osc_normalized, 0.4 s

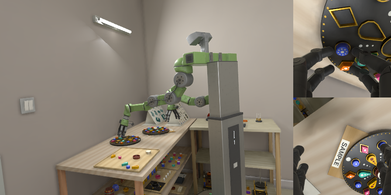R 495 -55 118, 0 0 -100, 0 100 0, 126, tips 18 -74 147, 18 74 147, -18 74 147, -18 -74 147. L 668 432 38, 13 35 -93, -94 35 0, 31, tips 18 24 147, 18 -23 146, -18 -21 146, -18 22 146. Base. Camera -940 1307 497, 80 -60 -7, -60 -80 -7

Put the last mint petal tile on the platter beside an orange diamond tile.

[0.000, 0.000, 0.000, 0.000, 0.000, 0.000, -1.00, 0.000, 0.000, 0.000, 0.000, 0.000, 0.000, 0.000, 0.000, 0.000, 0.000, 0.000, 0.000, 0.001, -0.003, 0.044, 0.000, 0.000, 0.000, 0.51, 0.000, 0.000, 0.000, 0.000, 0.000, 0.000, 0.000, -0.007, 0.003, 0.000, 0.000, 0.000, 0.000, 0.000, 0.000]
